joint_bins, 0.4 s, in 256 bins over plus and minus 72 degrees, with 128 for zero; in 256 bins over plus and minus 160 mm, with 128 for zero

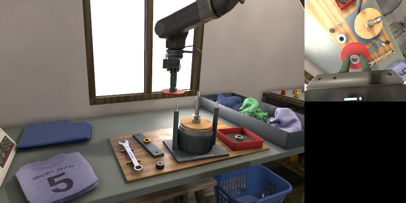R joints -19 51 56 0 72 -32, 683 146 244, 1 0 -100, -78 63 0, 31. Torso joints 501. Base. Camera -19 618 423, 85 -45 -28, -47 -88 2

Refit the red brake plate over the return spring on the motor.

128 108 152 128 124 108 2 128 128 128 128
